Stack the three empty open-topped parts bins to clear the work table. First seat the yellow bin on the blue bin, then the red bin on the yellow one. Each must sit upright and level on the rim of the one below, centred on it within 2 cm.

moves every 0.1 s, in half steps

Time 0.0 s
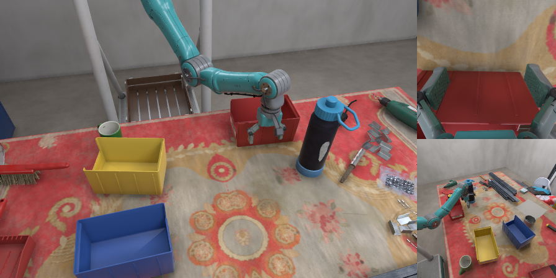C544 R550692449500600500402500479096

R499496501500500500460
R493490496494500498460
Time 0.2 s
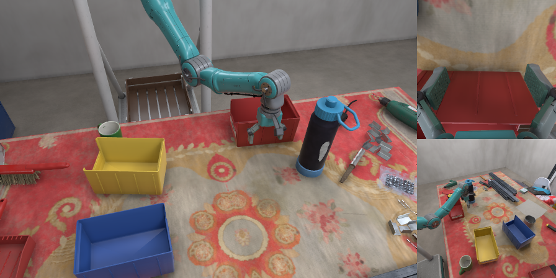C544 R550691449500600500402500479096

R482482487487500494460
R460466475477502490500
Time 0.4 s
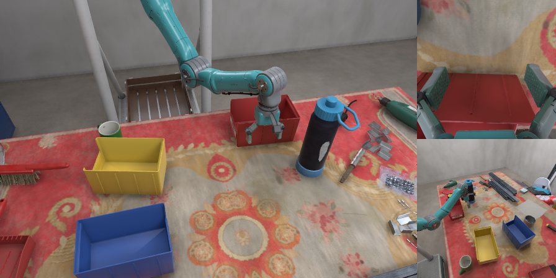C544 R549690448502600495402501479096

R436446464467502486500
R414438458465502488460
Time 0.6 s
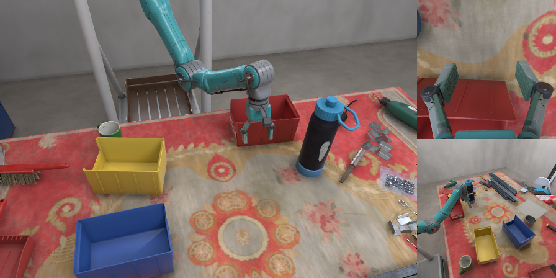C544 R540683442509598480402504480066

R401444461470504492468
R393454464474506496500
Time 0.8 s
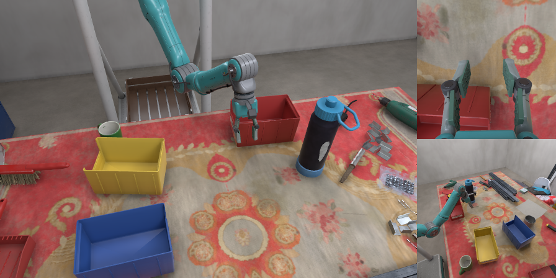C544 R529677438511595470402505481044

R388464467480508501500
R385474470486510504500
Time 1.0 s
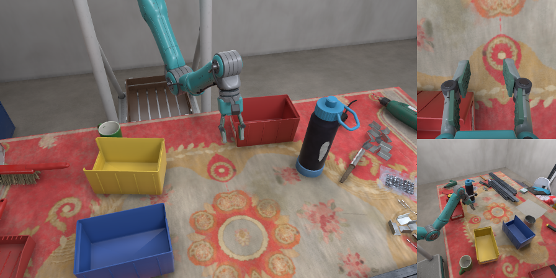C544 R517674434510592463401504484044

R382482470489512503500
R381488472490512505500
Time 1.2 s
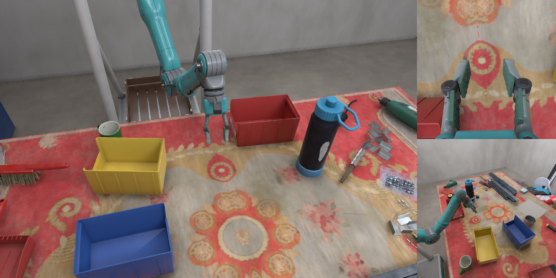C544 R504672431507591459401502488044

R381490474493512505500
R381494477495512506500
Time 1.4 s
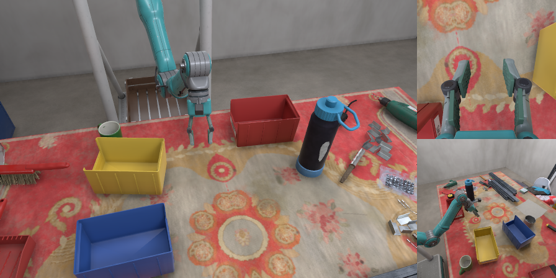C544 R491672428504590457400501492044

R381496477495512506500
R387500480496512504500
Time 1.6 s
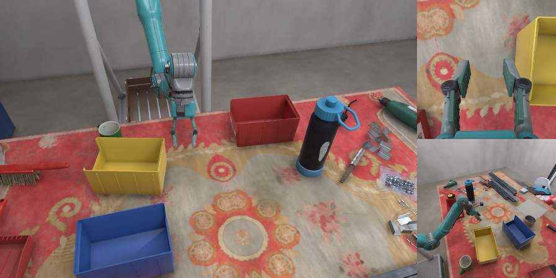C544 R478672425500589455400499497044

R397502481497512503500
R417502485499510501500
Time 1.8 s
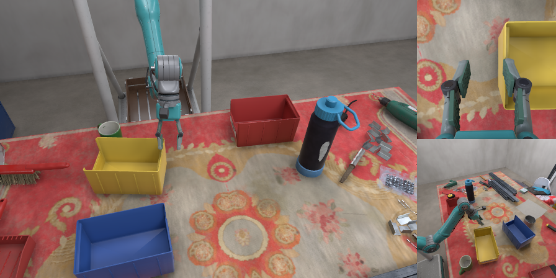C544 R470672424499589455400498500044

R444502491499506501500
R469500496499504501500
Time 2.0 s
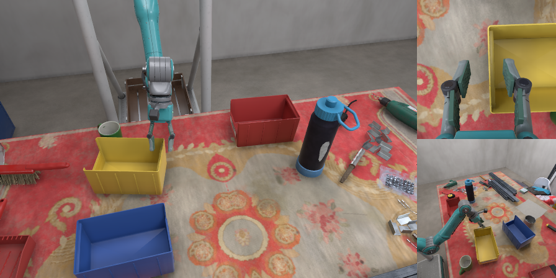C544 R463673422497589455400498502044

hold
hold
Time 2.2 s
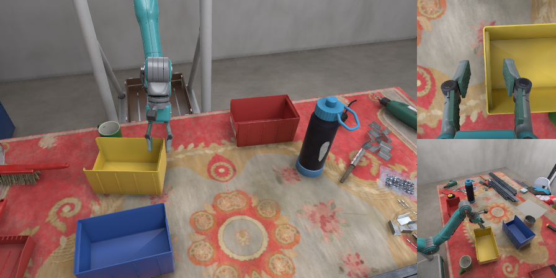C544 R462673422497589454400498503044

hold
R499498501
hold
R499496501
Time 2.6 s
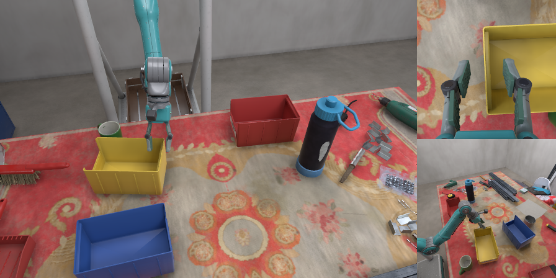C544 R461673422496589454400498503044

hold
hold
R500500503
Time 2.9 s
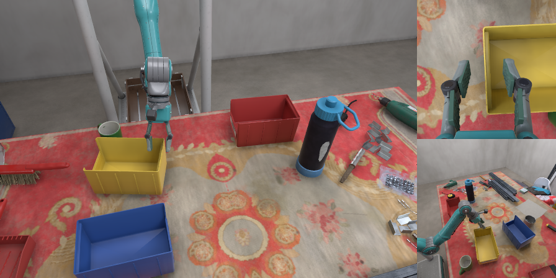C544 R461673422496589454400498503044

R499516501
R499536501
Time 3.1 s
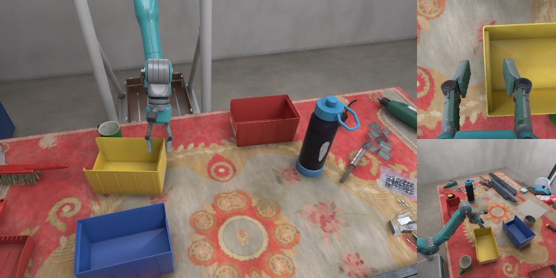C544 R461674422496589454400498503044

R499554499500498500500
R500562497
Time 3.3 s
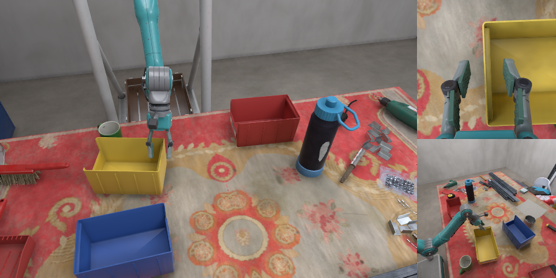C544 R461682421497589454400497502044

R500556500
R500542503
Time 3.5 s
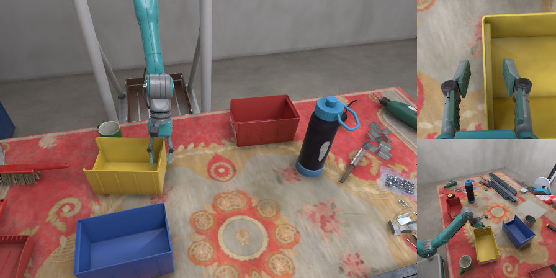C544 R461687421497589455400497502044

R500526503
R500516503
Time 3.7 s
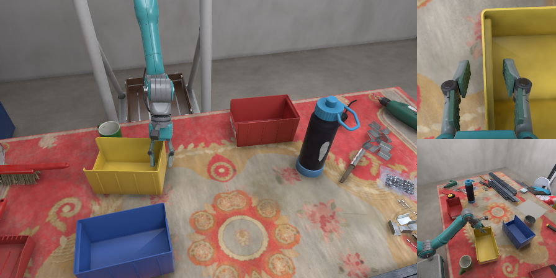C544 R461691421497589454400498502044

hold
hold
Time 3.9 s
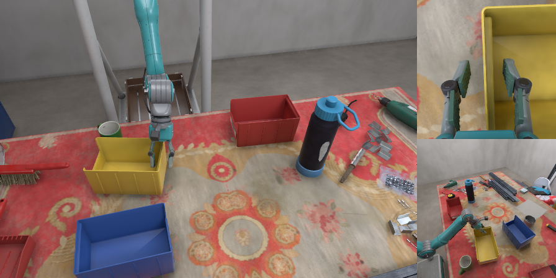C544 R461692421497589454400498502044

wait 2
R499498501500500500460
R499498501500500500460
R499498501500500500460
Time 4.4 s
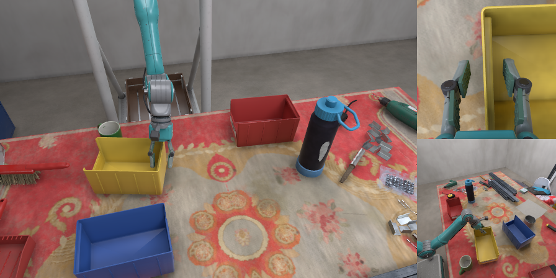C544 R461692421497589454400498502044

hold
R499496501500500500460
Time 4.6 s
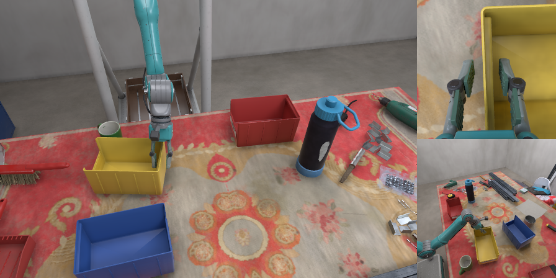C544 R461692421497589454400498502033

hold
hold
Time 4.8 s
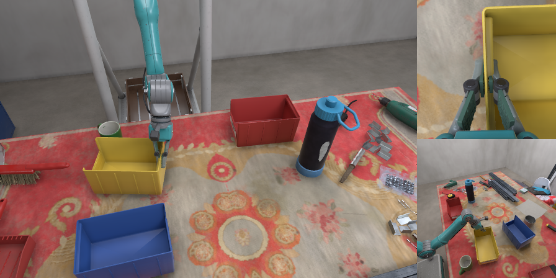C544 R461692421497589455400497502002

hold
hold
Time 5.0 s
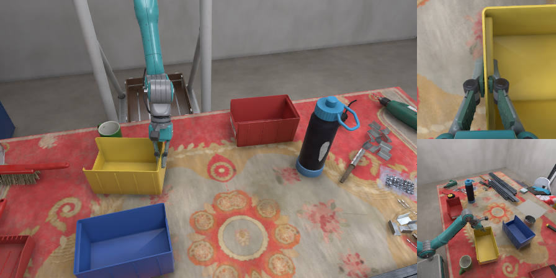C544 R461692421497589455400497502003

R500490503
R501478501
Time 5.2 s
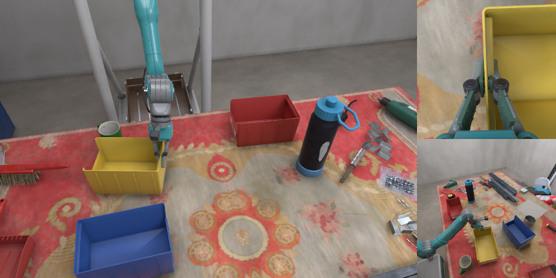C544 R461691422497589455400498502003

R501454499
R501428493499496501500
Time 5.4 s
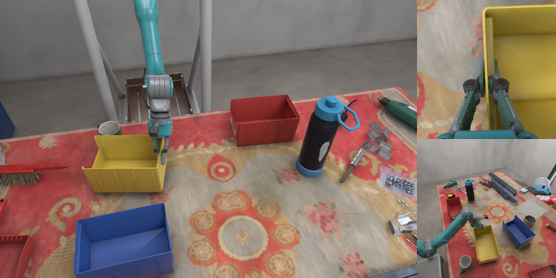C544 R462687421498589455400499502003

R504406477499490504500
R509398457499486504500
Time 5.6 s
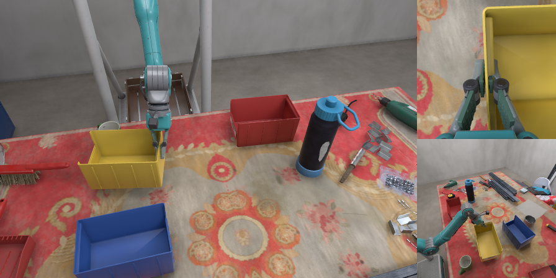C544 R462678419499589454400498499003

R511400443497484503500
R513408434496482504500
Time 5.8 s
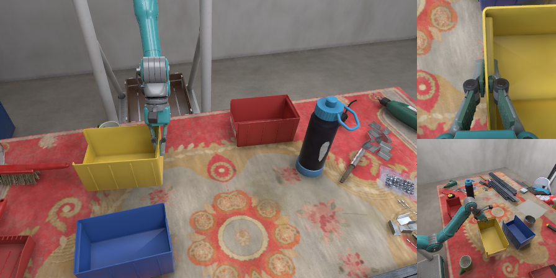C544 R464665410502588453400497491003

R514416424495482503500
R513426416495484503500
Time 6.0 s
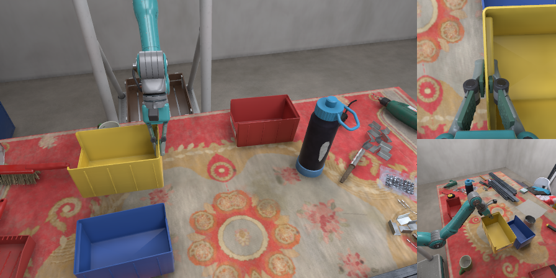C544 R466657401505588452401497484003

R513446407496486504500
R514464400499488504500
